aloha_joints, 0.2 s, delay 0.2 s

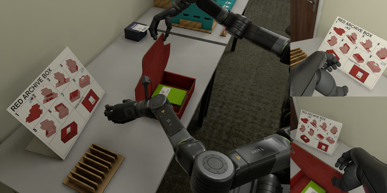R joints 103 22 -51 64 77 -81 32, 660 -71 1086, -8 42 -90, 97 25 4, 26, tips 15 26 124, 21 67 125, 4 67 125, -12 68 122, -28 70 110. L joints 114 54 -109 101 32 -51 150, 690 268 956, 69 -49 -53, -58 -82 0, 55, tips 15 -12 124, 21 -82 126, 4 -82 125, -13 -82 122, -27 -84 109. Torso joints 179. Base. Camera 255 804 1647, 35 -63 -69, -89 -46 -3
[1.983, 0.950, -1.903, 1.765, 0.551, -0.894, 2.625, 0.57, 0.015, -0.012, 0.124, 0.021, -0.082, 0.126, 0.004, -0.082, 0.125, -0.013, -0.082, 0.122, -0.027, -0.084, 0.109, 1.789, 0.378, -0.894, 1.119, 1.340, -1.412, 0.561, 0.27, 0.015, 0.026, 0.124, 0.021, 0.067, 0.125, 0.004, 0.067, 0.125, -0.012, 0.068, 0.122, -0.028, 0.070, 0.110, 0.179, 0.000, 0.000, 0.000]

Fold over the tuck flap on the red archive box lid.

[1.983, 0.946, -1.902, 1.762, 0.552, -0.895, 2.625, 0.57, 0.015, -0.011, 0.124, 0.021, -0.082, 0.126, 0.004, -0.081, 0.125, -0.013, -0.082, 0.122, -0.027, -0.084, 0.109, 1.791, 0.378, -0.893, 1.117, 1.341, -1.413, 0.560, 0.22, 0.015, 0.030, 0.124, 0.021, 0.065, 0.125, 0.004, 0.064, 0.125, -0.013, 0.064, 0.122, -0.028, 0.066, 0.110, 0.179, 0.000, 0.000, 0.000]
